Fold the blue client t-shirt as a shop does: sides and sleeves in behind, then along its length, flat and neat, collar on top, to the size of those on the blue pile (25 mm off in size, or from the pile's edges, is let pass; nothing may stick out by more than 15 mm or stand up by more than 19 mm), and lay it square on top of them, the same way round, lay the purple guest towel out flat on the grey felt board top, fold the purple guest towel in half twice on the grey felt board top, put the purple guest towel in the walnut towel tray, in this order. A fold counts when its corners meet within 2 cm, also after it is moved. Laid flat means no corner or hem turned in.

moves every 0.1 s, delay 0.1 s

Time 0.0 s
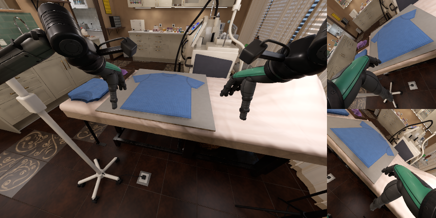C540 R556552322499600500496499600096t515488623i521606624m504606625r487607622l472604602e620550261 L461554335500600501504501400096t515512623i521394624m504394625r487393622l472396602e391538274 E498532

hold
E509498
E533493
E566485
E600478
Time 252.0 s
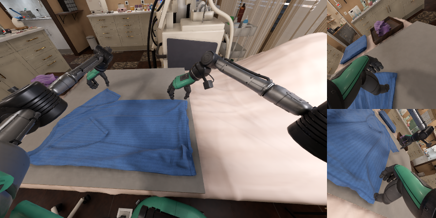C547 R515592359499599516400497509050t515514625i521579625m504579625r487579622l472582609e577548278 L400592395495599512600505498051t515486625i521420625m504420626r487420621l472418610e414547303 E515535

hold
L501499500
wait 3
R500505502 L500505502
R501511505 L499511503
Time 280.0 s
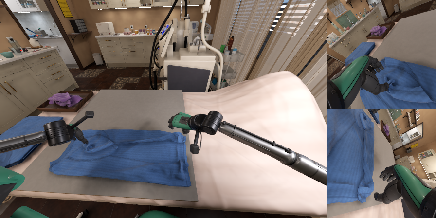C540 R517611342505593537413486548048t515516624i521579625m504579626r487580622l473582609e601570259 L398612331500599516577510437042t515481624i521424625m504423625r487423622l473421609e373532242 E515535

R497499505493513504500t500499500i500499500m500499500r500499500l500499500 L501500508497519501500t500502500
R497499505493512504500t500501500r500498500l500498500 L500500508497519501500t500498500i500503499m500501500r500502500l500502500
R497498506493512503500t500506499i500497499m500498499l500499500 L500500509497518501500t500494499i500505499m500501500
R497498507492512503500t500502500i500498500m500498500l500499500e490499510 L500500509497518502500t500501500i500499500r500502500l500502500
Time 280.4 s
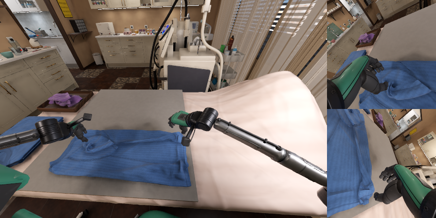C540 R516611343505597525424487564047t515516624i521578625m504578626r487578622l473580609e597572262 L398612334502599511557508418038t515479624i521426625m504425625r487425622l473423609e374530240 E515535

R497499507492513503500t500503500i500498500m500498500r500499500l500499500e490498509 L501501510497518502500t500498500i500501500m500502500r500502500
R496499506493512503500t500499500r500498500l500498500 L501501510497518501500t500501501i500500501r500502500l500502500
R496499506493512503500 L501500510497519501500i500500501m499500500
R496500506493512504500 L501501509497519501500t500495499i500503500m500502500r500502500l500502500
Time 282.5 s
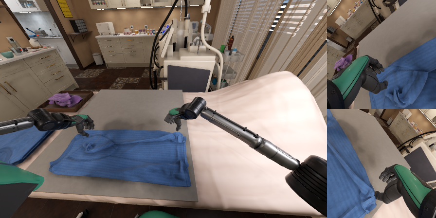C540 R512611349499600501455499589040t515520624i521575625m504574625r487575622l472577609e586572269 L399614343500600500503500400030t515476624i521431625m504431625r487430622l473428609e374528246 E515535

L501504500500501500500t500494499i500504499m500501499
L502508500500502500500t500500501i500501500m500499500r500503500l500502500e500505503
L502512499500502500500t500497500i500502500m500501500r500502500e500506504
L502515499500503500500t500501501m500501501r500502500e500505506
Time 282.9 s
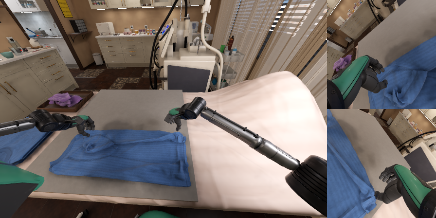C540 R512611349499600501455499589040t515520624i521575625m504574625r487575622l472577609e586572269 L399615343500600500501500400026t515473624i521433625m504431625r488431622l473429609e374528247 E515535

L503517499500504500500t500497500i500502500m500504500r500502500l500503500e500504507
L504518498500504500500t500497500i500503500m500505500r500504500l500504500
L504517498501503500500t500499500i501500500m500501500
L503513499501502500500t500495499i500503500m500501500r500503500l500503500
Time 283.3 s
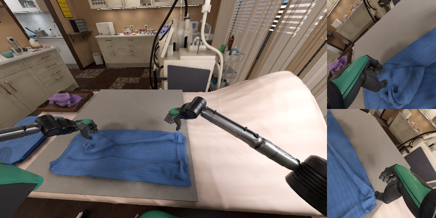C540 R512611348500600501455499589040t515520624i521575625m504574625r487575622l472577609e586572269 L401622342500600500496500400022t515472624i521435625m504434625r488434622l473432609e374530250 E515535

L502510499t500499500i500502500m500502500
L501506499500501500500t500498500i500501500m500501500
Lt500493498i500503499m500502499
Lt500499500i500501500m500501500
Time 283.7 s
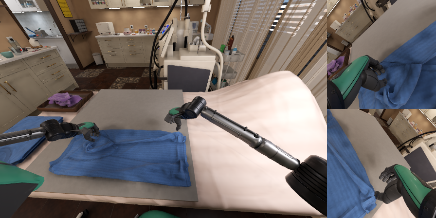C540 R512611348499600501455499589040t515520624i521575625m504574625r487575622l472577609e586572269 L402627342500600501494501400017t515469624i521437625m504436625r488437622l473435609e374531251 E515535

Lt500496499i500503500m500502500
Lt501492498i500505499m500503500
Lt500503501i500499500m500501500
L500502500
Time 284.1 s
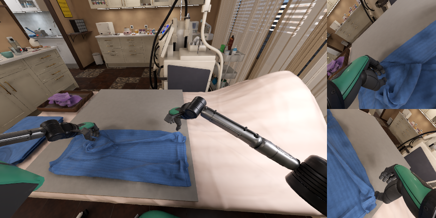C540 R512611348499600501455499589040t515520624i521575625m504574625r487575622l472577609e586572269 L402627342500600501494501400008t516463623i521441625m504438625r488437622l473435609e374531252 E515535

L500507500
L500508500
hold
hold
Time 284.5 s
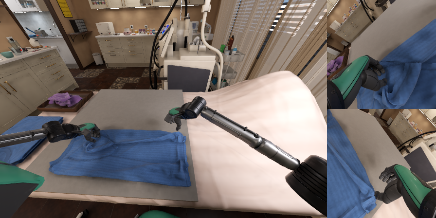C540 R512611348499600501455499589040t515520624i521575625m504574625r487575622l472577609e586572269 L401629342500600501494501400015t515468624i521438625m504438625r488437622l473435609e374532253 E515535

hold
hold
L500502500
L500503500
hold
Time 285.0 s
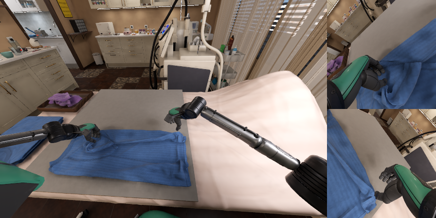C540 R512611348499600501455499589040t515520624i521575625m504574625r487575622l472577609e586572269 L401629342500600501494501400015t515468624i521438625m504438625r488437622l473435609e374532253 E515535

hold
hold
L500501500
L500503500
hold
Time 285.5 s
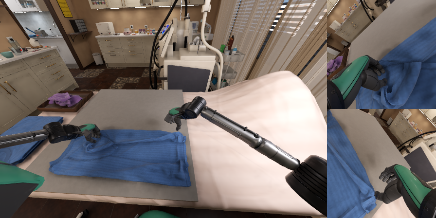C540 R512611349499600501455499589040t515520624i521575625m504574625r487575622l472577609e586572269 L401630342500600501494501400015t515468624i521438625m504438625r488437622l473435609e374533253 E515535

Li500499501
Lm500499501
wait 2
L500503500
L500504500m500499500
Lt500501500
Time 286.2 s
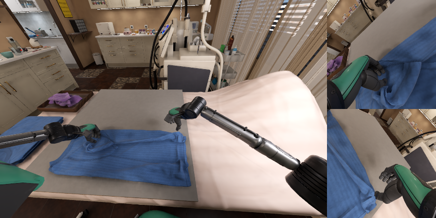C540 R512611349499600501455499589040t515520624i521575625m504574625r487575622l472577609e586572269 L401630342500600501494501400015t515469624i521439626m504438625r488437622l473435609e374533254 E515535

L499504499i500498500
Lm500498501
Li500497500
Lt500503501i500495501m500495501r500497500l500497500
Li500494501
L499503498t500505501i500493501m500494501r500497500l500497500
L499503496t500507500i500492501m500493501r500497500l500497500
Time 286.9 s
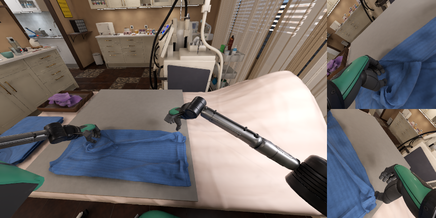C540 R512611349499600501455499589040t515520624i521575625m504574625r487575622l472577609e586572269 L401631342500600501494501400017t515469624i521437625m504436625r488435622l473433609e374533254 E515535

L499504496r500499500l500499500
L499503496t500510500i500491500m500492500r500497500l500497500
L499503496t500510501
Lt501513501i500489501m500491501r500495500l500495500
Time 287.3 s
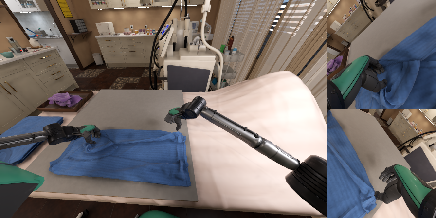C540 R512611349499600501455499589040t515520624i521575625m504574625r487575622l472577609e586572269 L401630341500600501494501400024t515471624i521433625m504431625r487433622l473431609e374532253 E515535

L500503497t501512501i500489501m500492501r500495500l500495500
L500503496t501514500i500489500m500492500r500495500l500495500
L499503496t501513500i500490500m500493500r500496500l500496500
L499503496t501512500i500491500m500494501r500497500l500497500
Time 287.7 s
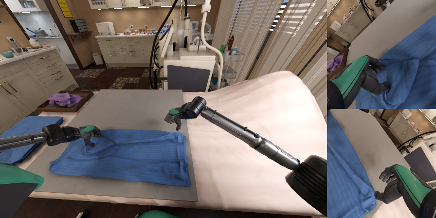C540 R512611349499600501455499589040t515520624i521575625m504574625r487575622l472577609e586572269 L401631340500600501494501400042t515480624i521424625m504423625r487427622l473425609e374532252 E515535

L499503496t500512500i500491500m500494501r500496500l500496500
L500503496
L500503497t500510500i500492500m500495500r500495500l500495500
L500503497
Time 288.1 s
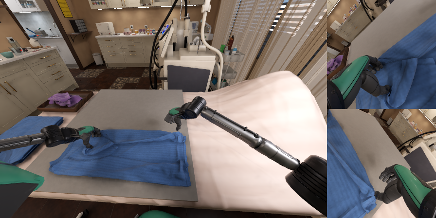C540 R512611349499600501455499589040t515520624i521575625m504574625r487575622l472577609e586572269 L401631339500600501494501400057t515489624i521416625m504418625r487422622l472420609e374532251 E515535

L499503496t500507500i500495500m500496500r500499500l500499500
L499502495t500503500i501500500m500498500
L500502495i500502500r500495500l501497500
L500503495
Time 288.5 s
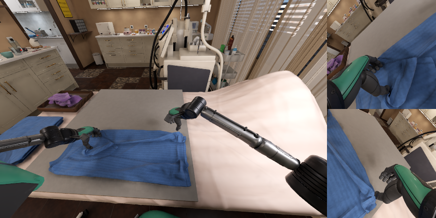C540 R512611348499600501455499589040t515520624i521575625m504574625r487575622l472577609e586572269 L401631338500600501494501400060t515489624i521412625m504415625r487419622l472418609e374531250 E515535

L499502496t500505501i500501501m500497501r500494500l500494500
L499502496t500507501i501500501m500496501r500496500l500498500
L499502495i501501501m500497501r500498500l499498500
L500503495t501509500i500498500m500495500r500497500l500496499
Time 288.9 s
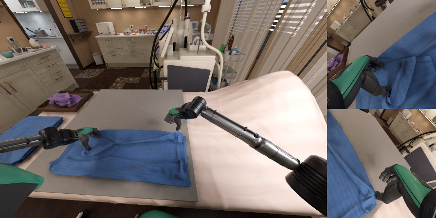C540 R512611348499600501455499589040t515520624i521575625m504574625r487575622l472577609e586572269 L401630337500600501494501400064t515491625i521412626m504413625r487413622l473411609e374531249 E515535

L500503495t501510499i500497500m499494500r500496500
L499503495t501511499i500496500m499493500r500495500l500496498
L499502496t501512499i500495500m499493500r500495500l500496498
L499502496t501510498i500495499m500493499
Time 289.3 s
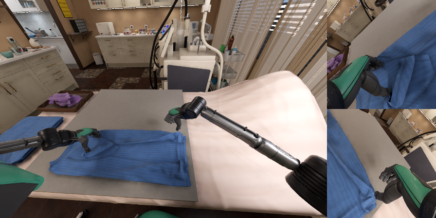C540 R512611349499600501455499589040t515520624i521575625m504574625r487575622l472577609e586572269 L401631335500600501494501400076t515499625i521408626m504408625r487408622l473408608e374531249 E515535

L499502496t500509498i500494499m500492499r500496500l499494497
L500502497
L500501497t500505500i500495500m500493500r500496500l499493497
L500501497i500495500m500494500r500497500
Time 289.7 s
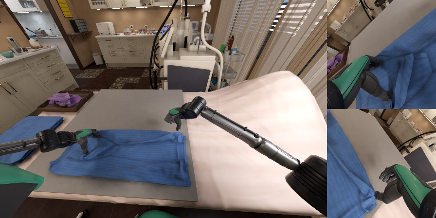C540 R512611349499600501455499589040t515520624i521575625m504574625r487575622l472577609e586572269 L401631334500600501494501400093t515510623i521402625m504401625r487403622l473406607e374530248 E515535

L500501497i500495500m500494500r500496500l499494497
L500501498i500496499m500495500r500497500
L500501497t500502499i500496498m500495500r500495500l500495497
L500501497
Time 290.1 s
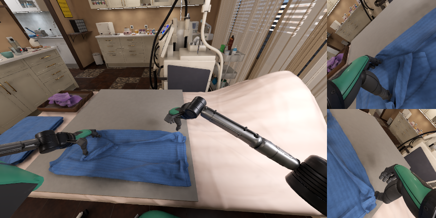C540 R512611349499600501455499589040t515520624i521575625m504574625r487575622l472577609e586572269 L401631333500600501494501400096t515512623i521396625m504395625r487399622l472402605e374530247 E515535

L499501497t500503499i500495498m500496500r500496500l499494497
L499501497t500503499i500495498m500496500
L500501496i500495498
Lm500499500
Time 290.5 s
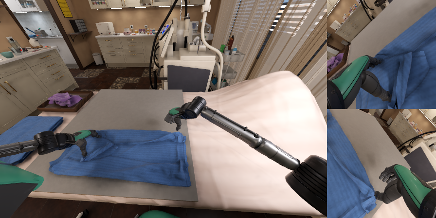C540 R512611349499600501455499589040t515520624i521575625m504574625r487575622l472577609e586572269 L401631332500600501494501400096t516514622i521394624m504390625r487394622l472397603e374530246 E515535

Lt499500500m500501500
Lt499499500m500503500
Lt500498500i501498499m500503500
Lt500497500m500504500
Lt500497501i501499500m500504501
Lt500496501m500504501
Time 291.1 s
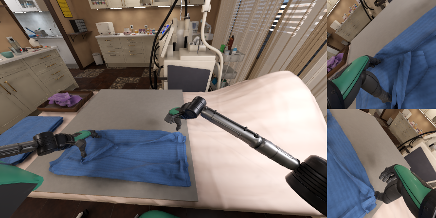C540 R512611348499600501455499589040t515520624i521575625m504574625r487575622l472577609e586572269 L401631331500600501494501400096t515513622i521393624m504391624r487393622l472396602e374529245 E515535

Lt501495501m500504501
hold
Li500501500m500504501
hold
hold
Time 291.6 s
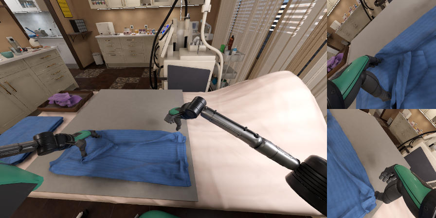C540 R512611349499600501455499589040t515520624i521575625m504574625r487575622l472577609e586572269 L401631331500600501494501400096t515509623i522393623m504393625r487393622l472396602e374529245 E515535

R499500500500499500500t500501500 L500497500t500497501i499504501m500506500r500502500l500501501
R497501500500496500500i500498500m500499500r500498500l500498500 L500493500t500495502i499506503m500508501r500503500l500502501
R491504501500494500500t500503500 L500491499t500497501i500503501
R486507501500492500500t500501500m500498500r500498500 L500490499t500500501i500503501m500503500r500503500l500502501
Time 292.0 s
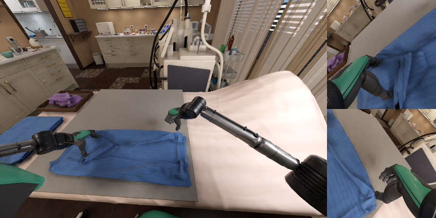C540 R511611349499600501452499588038t515520624i521574625m504573625r487574622l472576609e586572269 L401629331500600501494501400092t516506624i521397625m504399626r487396622l472397603e374529245 E515535

R487506500500493500500t500502500m500499500l500499500 L500493499m500499499
R492504500500495500500t500507499i500497499m500498499r500499500l500499500 L500496500500499500500t499499500i500504500m500501499l500499500
R496502500500496500500t500500501i500499500m500499500l500499500 L500499499500498500500t500494501i500503501m501500500r500503500l500503502
R497502500500496500500t500503500i500498500m500498500r500499500l500498500 L500499499500498500500t500499500i500502500m500502500r500501500l500499499
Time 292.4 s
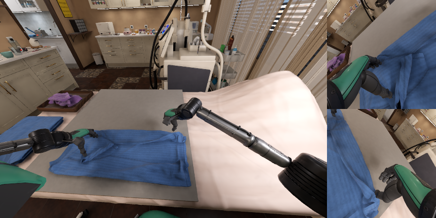C540 R507613349500600500445500583031t515525624i521571625m504572625r487572622l472574609e583572271 L401627331500600501495501400089t515505625i521401625m504401625r487398622l472398603e374527244 E515535

R496502500500496500500t500498501i500500501l500499500 L500499499500498500500t500499500r500505500l501503501
R496502500500496500500t500503499m499500500r500498500l500499500 L500499499500498500500t500496500i500503500m500502500r500507500l501505502
R496502500501496500500t500499500i500499500m500499500r500499500 L500500498500498500500t500497500i500503500m500505500r500503500l500504502
R497502500501496500500t499500500i500499500m500501500r500499500l500498500 L500500498500498500500t500497500i500504500m500505500r500504500l499503501
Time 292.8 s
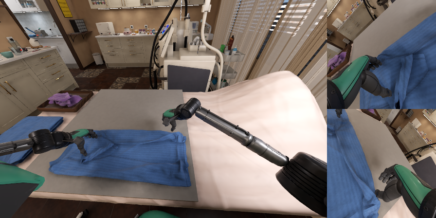C540 R505614349500600501440499580030t515525624i521571626m504570625r487571622l472573609e582572271 L401626330500600501498501400082t515501625i521403626m504403625r487405622l473406607e374527243 E515535

R496502500500496500500t500504500i500497500m500499500r500499500 L500500498500498500500t500498499i500504499m500505500r500504500
R496502501500496500500t500501500i500498500m500498500 L500499497500498500500t500497499i500504499m500505500l500503501
R495503501500496500500t501503500i500498500m500498500r500499500 L499499497500498500500t500497500i500505500m500505500r500504500
R495503500500497501500t500499500m500498500r500499500l500499500 L499499497500498500500t500494500i500507500m500505500r500504500l500505501
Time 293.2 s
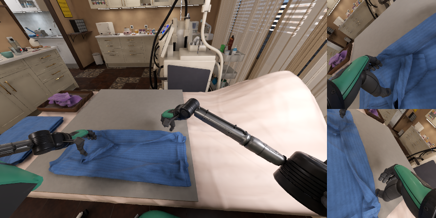C540 R504615349500600501435499576027t515527624i521568625m504569625r487570622l472571609e581572272 L401626329500600501501501400073t515497624i521409625m504410625r487409622l473409608e374528242 E515535

R494503500500496500500r500499500 L499500497500498500500m500505500r500504500
R495503500500496500500t500499500m500501500r500499500l500499500 L500500497t500495500i500506500m500505500r500504500l500505500
R495503501500496500500i500499500m500499500r500499500 L500500497500498500500t500495500m500504500r500505500l500503500
R495503500500497500500m500501500r500498500l500498500 L500499497500498500500t500497500m500501500r500507500l500504500
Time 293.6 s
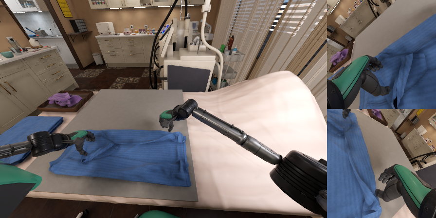C540 R501617349500600501431499573027t515526624i521568626m504568625r488568622l472570609e579573272 L400626328500600501503501400060t515491624i521417625m504416625r487414622l473415609e374528241 E515535

R494503500500496500500t500504499i500497499m500499500r500499500 L500499496500498500500t500492500i500504500m500502500l500503500e500503494
R494504500500496500500t500501500i500499500m500498500r500499500 L499499496500498500500t500496500i500505500m500505500l500505500
R494504501500496500500t500502500i500498500m500499500 L499500496500498500500t500496500i500505500r500504500
R494504501500496500500t500506499i500497500m500499500r500499500l501499500 L499500496500498500500t500496500i500505500m500505500r500505500l500505500
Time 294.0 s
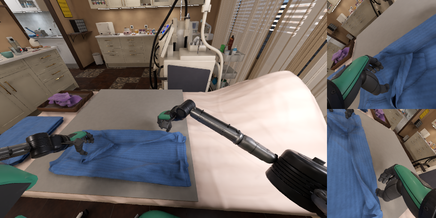C540 R499618350500600501427499569023t515528624i521566625m504567625r488567622l472569609e577573273 L400626327500600501506501400049t515485624i521422625m504420625r487420622l473420609e374528239 E515535

R493504501500496500500t500499500i500499500r500499500 L500500496i500504500m500505500r500505500
R493504500500497500500t500503500i500498500m500498500r500498500l500499500 L500500496500498500500t500496500i500505500m500505500r500506500l500505500
R494504500501497501500t500498501i500501500r500499500l500499500 L500500496500498500500t499496500m500505500
R494504500501496501500t500501500i500499500m500499500r500499500l500499500 L499499496500498500500t499496500i500504500m500505500r500505500l500505500
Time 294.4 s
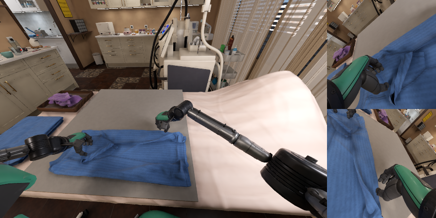C540 R496620350500600501424499565019t515531624i521563625m504565625r488565622l472568609e574573274 L400626325500600501509501400039t515481624i521428625m504426625r487427622l473425609e374528237 E515535

R493504501500496500500t500506498i500496499m500498499r500499500l500499500 L499499495500498500500t500496500i500504500m500505500
R492504501500496500500t500501500i500499500m500500501l500498500 L499499495500498500500t500496500i500504500m500505500r500505500l500505500
R493505501500496500500t500504499i500499499m500499500r500499500l500499500 L499500495500498500500t500495500i500504500m500504500
R493505500500496500500t500497501i500501500m500501500r500499500l500499500 L500500496500498500500t500495500i500504500m500505500r500504500l500504500
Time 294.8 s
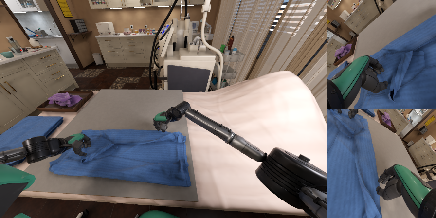C540 R493622350499600501420498560015t515533623i521562625m504564625r488564622l472566609e572573275 L399626323500600501512501401028t515476624i521432625m504433625r487433622l472431609e374528235 E515535

R494504500500497500500t500502500i500498500m500499500 L500500496t500495500i500504500
R495503500500497500500t500497501i500501501m500498500 L500500496500499500500t500498500i500501500m500501500r500503500l500503500
R496503500t500502500m500499500 L499500497500499500500t500493498i500503499m500502499
R497502500500498500500t500498501m500499500 L499499498500499500500t500499500i501500500m499500500
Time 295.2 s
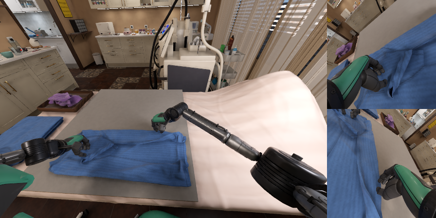C540 R491624350499600501417499556015t515533624i521562625m504563625r488563622l472565609e569574275 L399626322500600501514501401020t515471624i521436625m504436625r487437622l472435609e374528234 E515535

Lt500495499i500502500m500501500
Lt501492498i500504499m500502499
Rt500499500 Lt500500501i500501500m500501500
Lt500500501
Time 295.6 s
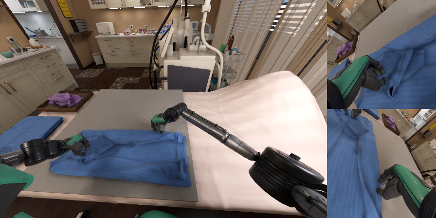C540 R490624350499600501417499555016t515531625i521562625m504563625r488563622l472565609e568574276 L399626321500600501515501401010t516464623i521440624m504438624r487437622l472435609e374528233 E515535

R500501500 Lt499505501i500497501m500498501
R500506500 L500503500i500499500m500500501
R499511500 L501505500
R499509500 L501504500m500501500
R500503500
